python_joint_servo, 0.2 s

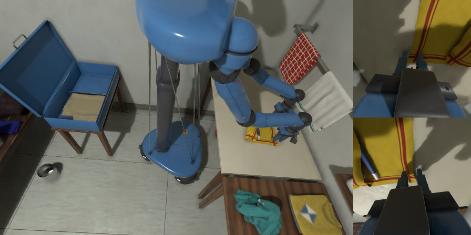R joints -4 29 67 0 -98 -83, 600 -175 306, -3 0 -100, 100 -5 -3, 27. L joints -21 47 35 0 -84 -78, 632 -3 306, -3 1 -100, -99 17 3, 27. Torso joints 666. Base. Camera -110 -730 1215, 6 58 -81, 99 4 10
right.servo_j([-0.075, 0.508, 1.175, 0.005, -1.715, -1.449])
right.gripper.move(0.027)
left.servo_j([-0.374, 0.819, 0.617, 0.007, -1.468, -1.364])
left.gripper.move(0.027)
torso.move(0.666)
base.move(0.000, 0.000, 0.000)

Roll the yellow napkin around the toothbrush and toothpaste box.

right.servo_j([-0.074, 0.504, 1.143, 0.007, -1.683, -1.461])
left.servo_j([-0.376, 0.860, 0.499, 0.004, -1.396, -1.367])
